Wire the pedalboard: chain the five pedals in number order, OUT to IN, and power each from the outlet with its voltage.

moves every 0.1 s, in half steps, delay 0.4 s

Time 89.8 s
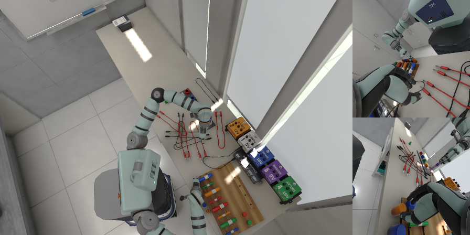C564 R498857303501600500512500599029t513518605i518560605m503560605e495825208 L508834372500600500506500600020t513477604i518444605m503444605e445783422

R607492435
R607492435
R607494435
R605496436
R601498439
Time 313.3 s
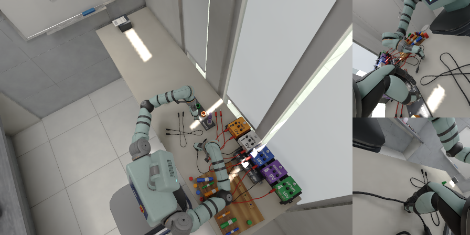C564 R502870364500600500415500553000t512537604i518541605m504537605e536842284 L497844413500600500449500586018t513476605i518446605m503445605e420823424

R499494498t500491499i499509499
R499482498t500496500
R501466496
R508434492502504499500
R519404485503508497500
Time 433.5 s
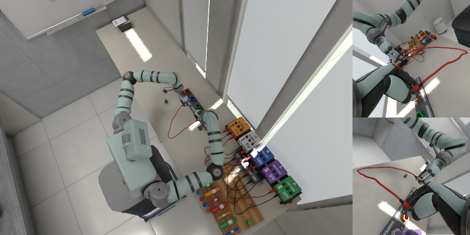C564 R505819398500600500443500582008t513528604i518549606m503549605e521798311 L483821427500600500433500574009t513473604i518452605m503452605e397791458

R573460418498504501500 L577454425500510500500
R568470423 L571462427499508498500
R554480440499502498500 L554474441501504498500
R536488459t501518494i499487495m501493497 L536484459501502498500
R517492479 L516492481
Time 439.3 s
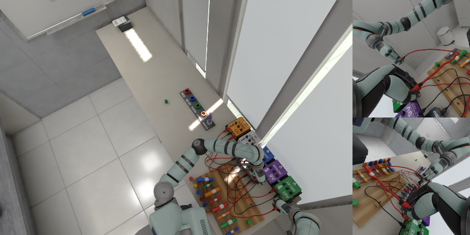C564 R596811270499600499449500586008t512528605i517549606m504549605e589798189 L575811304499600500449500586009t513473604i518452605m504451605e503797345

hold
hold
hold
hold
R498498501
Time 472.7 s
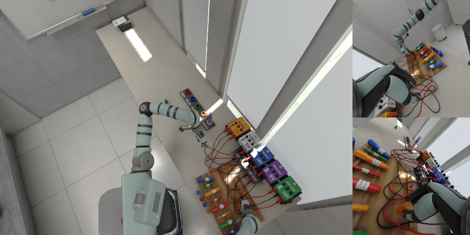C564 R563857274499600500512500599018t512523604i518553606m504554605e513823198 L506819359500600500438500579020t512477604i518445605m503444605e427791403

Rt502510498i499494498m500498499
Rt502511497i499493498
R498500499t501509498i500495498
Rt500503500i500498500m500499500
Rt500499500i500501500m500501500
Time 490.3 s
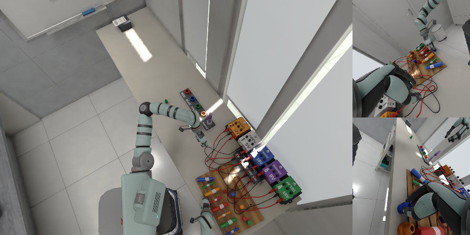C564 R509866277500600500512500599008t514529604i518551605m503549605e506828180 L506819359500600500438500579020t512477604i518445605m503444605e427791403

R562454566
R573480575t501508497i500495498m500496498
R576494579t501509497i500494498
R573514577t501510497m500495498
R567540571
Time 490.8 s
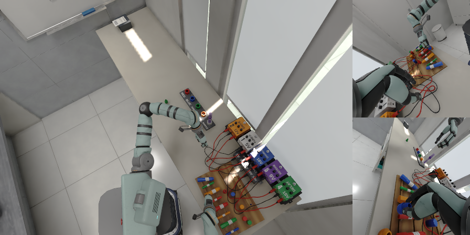C564 R514852282500600500512500599009t513528605i517551605m504550605e510818187 L506819359500600500438500579020t512477604i518445605m503444605e427791403

R549558549
R522564521
R505550503
R497528497t500508497m500496498
R497512497t500506498i499496498m500497498
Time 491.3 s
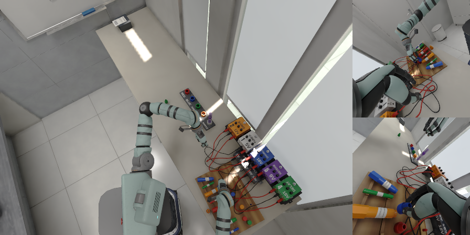C564 R534853304499600499512501599008t513529604i518551605m503549605e515820210 L506819359500600500438500579020t512477604i518445605m503444605e427791403

hold
Rt500508498i500496499
Rt500509497i500495498
Rt500511497i500494499
R499498498
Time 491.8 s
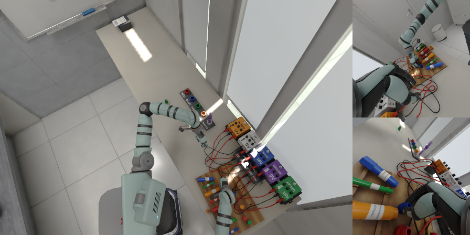C564 R537864306500600500512500599009t513528604i518551605m503549605e514827214 L506819359500600500438500579020t512477604i518445605m503444605e427791403

Rt500510497m500497499
Ri499494498
hold
Rt500506498i500496498m501498499
Rt500501500i500499500m500499500
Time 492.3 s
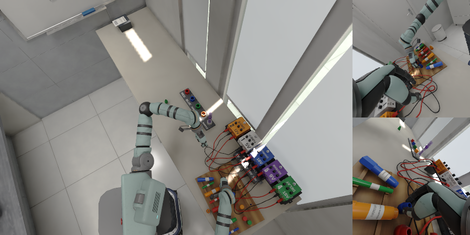C564 R537864307500600500512500599008t513529604i518551605m503549605e514827214 L506819359500600500438500579020t512477604i518445605m503444605e427791403

R498502499t500499500i500501500m500501500
Rt500499500i500502500m500502500
Rt500498500i500502500m500503500
Rt500498500i500503500m500504500
R499488498t499495500i500505500m500506500
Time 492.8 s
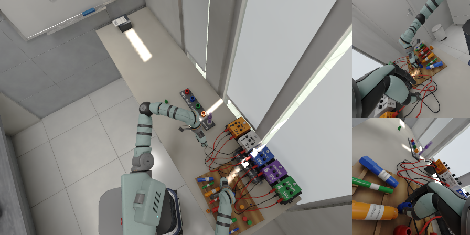C564 R537864307500600500512500599009t514528604i518551605m503549605e514827214 L506819359500600500438500579020t512477604i518445605m503444605e427791403

R497466497t499494500
R489450484t499496500m500504500
R472444450t500497500i500502500m500504500
R454448417
R445468397
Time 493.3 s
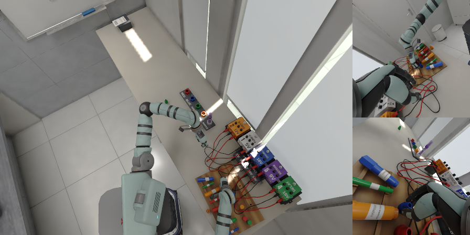C564 R537864307500600500512500599017t514525605i518555605m503553605e514826214 L506819359500600500438500579020t512477604i518445605m503444605e427791403

R441484390t500499500
R440494388
R443500397
R452508418
R468514444
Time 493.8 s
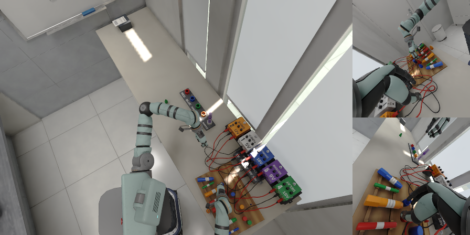C564 R529852291501600500513499599026t513520604i518559605m503559605e513820197 L506819359500600500438500579020t512477604i518445605m503444605e427791403

R492518477
R504516501
R504508505
hold
hold
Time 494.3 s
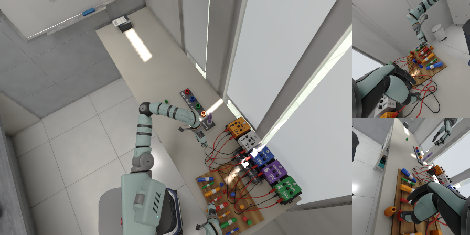C564 R516853267501600500513499599027t513520604i518559605m503559605e503818172 L506819359500600500438500579020t512477604i518445605m503444605e427791403

R487508499
R482520501
R485532500
R491538498
R496532499
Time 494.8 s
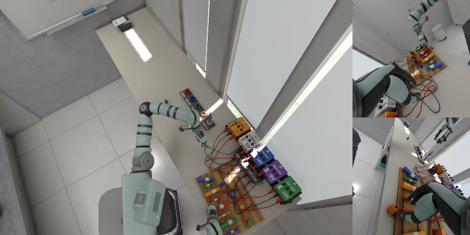C564 R517856268500600500512500599027t513520604i518559605m503559605e503820173 L506819359500600500438500579020t512477604i518445605m503444605e427791403

R498522499t500503500i500498500m500498500
R498510499t500505500i500496500m500496500
Rt500505500i500496500
R498498499t500505500i500496500m500496500
Rt500504500i500495500m500496500
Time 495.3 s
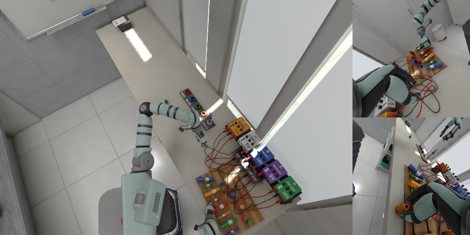C564 R514865268500600500512500599027t513520604i518559605m503559605e502825173 L506819359500600500438500579020t512477604i518445605m503444605e427791403

Rt500504500m500496500
Rt500504500i500495500m500496500
Rt499500500i500498500m500496500
Ri499500500m500496501
Rt500499500m500496501
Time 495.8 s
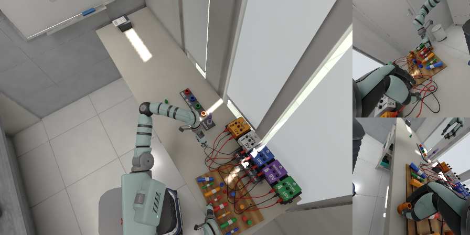C564 R514866268500600500512500599015t513526605i518553605m503554605e502826172 L506819359500600500438500579020t512477604i518445605m503444605e427791403

Rt500505499i500497499m501500500
Rt501510497i500494498m501500498
Rt501514496i500492498m500499498
Rt501510497i499494498
R498500501t500507498
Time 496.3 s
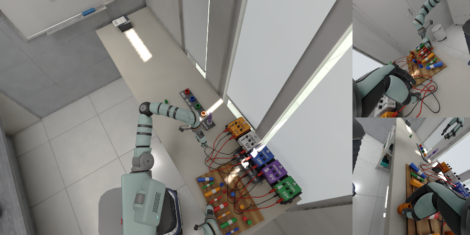C564 R514866268500600500512500599011t513526605i518551606m503549606e502826172 L506819359500600500438500579020t512477604i518445605m503444605e427791403

hold
hold
R499498498t501509497
Rt501510497i500494498m501497499
R499488498t501511497i500493498
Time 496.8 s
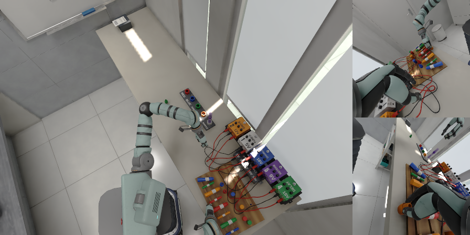C564 R514866268500600500512500599008t513529604i517550605m503550605e502826173 L506819359500600500438500579020t512477604i518445605m503444605e427791403

R498470499t501507498i500495499m501498499
R503446510
R510424530
R520428557m500497499
R531454581
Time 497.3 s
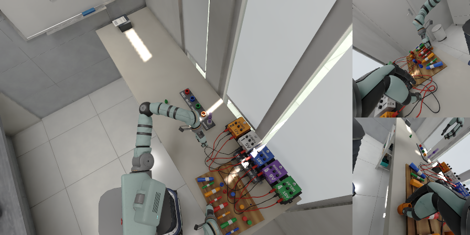C564 R514866268500600500512500599008t513529604i518549605m503550605e502826173 L506819359500600500438500579020t512477604i518445605m503444605e427791403

R537478598
R541490603t501509498i499494498
R541498603502500499500t501510497i499493497
R538502601m500496498
R536516594
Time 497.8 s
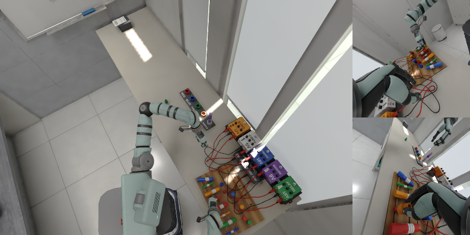C564 R519851280500600500512500599008t513529604i518550606m504550605e510817185 L506819359500600500438500579020t512477604i518445605m503444605e427791403

R531538581
R522554556
R511562524
R503550503
R499528496t501509497i500494498m500497499 L497496497
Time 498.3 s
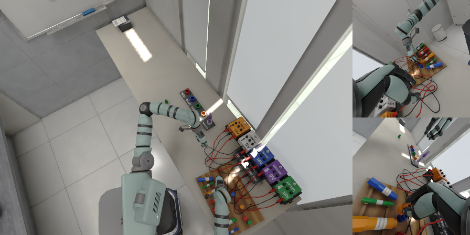C564 R530851308499600499512501599008t513529604i517549605m503550605e516818214 L506819359500600500438500579020t512477604i518445605m503444605e427791403

R497510497t501507498i500495499m500498499
R497504497
Rt501509497i500494498m501497499
Rt501510497
Rt501511497i500494498
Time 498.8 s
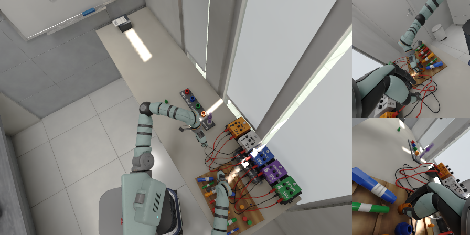C564 R533864316500600500512500599008t513529605i517549605m503550605e514826222 L506819359500600500438500579020t512477604i518445605m503444605e427791403

R499498498i499494498
hold
R498498499
hold
R499498498
hold
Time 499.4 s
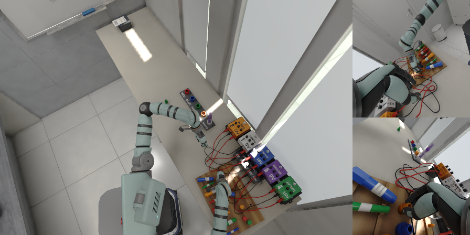C564 R533864316500600500512500599008t513529604i518549605m504550605e514826222 L506819359500600500438500579020t512477604i518445605m503444605e427791403

hold
hold
hold
hold
hold
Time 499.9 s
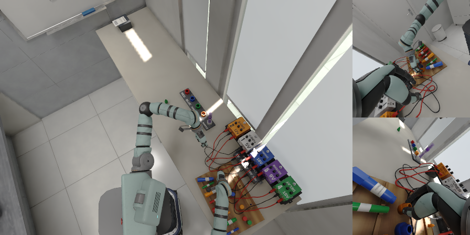C564 R533864316500600500512500599008t513529605i518549605m504550605e514826222 L506819359500600500438500579020t512477604i518445605m503444605e427791403

hold
R497500497t501508497i500495498
R497504497t500503499i500498499m500499499
R497504497t500499500i500501500m500501500
Rt500499500
Rt500498500i500502500m500502500
R498496499t500497500i500503500m500503500
R498480499t500495500i500506500m500506500
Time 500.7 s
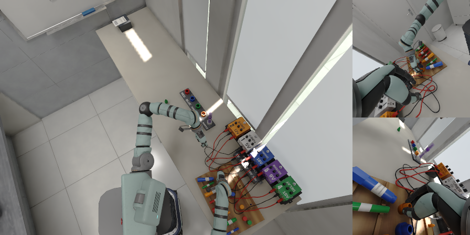C564 R533864316500600500512500599009t513528604i518549605m504550604e514826222 L506819359500600500438500579020t512477604i518445605m503444605e427791403

R498456494t500497500i500504500m500504501
R501426481500502500500t500493500i500507500m500508501
R503404466500506500500t500489500i500510500m500511500
R505402449500510500500t500491500m500508500
R509410433500514500500
R511420420498516501500m500501500
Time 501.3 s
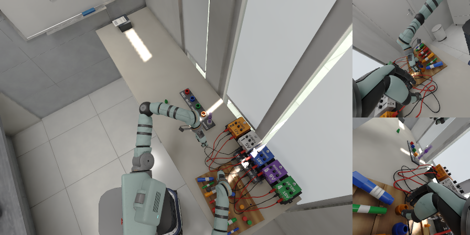C564 R533859315500600500512500599020t513523605i518556605m504556605e514824221 L506819359500600500438500579020t512477604i518445605m503444605e427791403

R514426413499520502500
R514434409501524502500
R512444408500524500500
R510462429498518501500
R505480457498512501500
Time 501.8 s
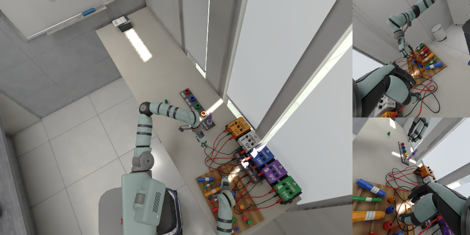C564 R536835299500600500524500597039t513514605i518565605m504565605e516809208 L506819359500600500438500579020t512477604i518445605m503444605e427791403

R503492481
R500496494
hold
hold
hold
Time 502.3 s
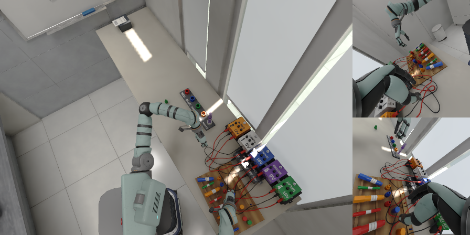C564 R539825281500600500540500592039t513513605i518565605m504565605e512800192 L506819359500600500438500579020t512477604i518445605m503444605e427791403

hold
hold
hold
hold
hold
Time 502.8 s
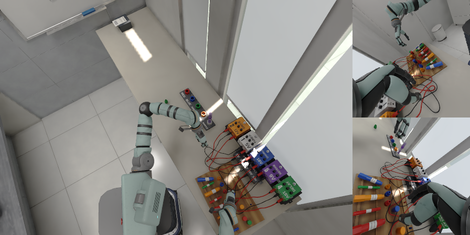C564 R539825281500600499540501592039t513513605i518565605m504565605e512800191 L506819359500600500438500579020t512477604i518445605m503444605e427791403

hold
hold
hold
hold
hold
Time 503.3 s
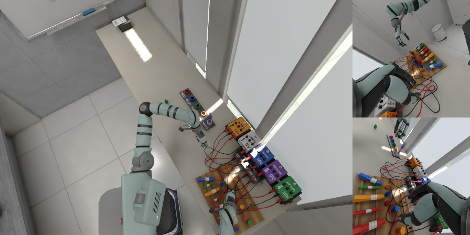C564 R539825281500600499540501592039t513513605i518565605m504565605e512800191 L506819359500600500438500579020t512477604i518445605m503444605e427791403

done
